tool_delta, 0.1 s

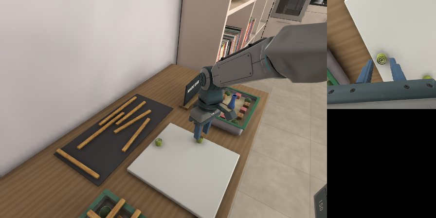R 158 480 480, 0 100 0, -76 0 -64, 37. Base. Camera 537, 3 62 79, 100 -4 0

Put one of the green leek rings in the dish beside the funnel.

R500500505
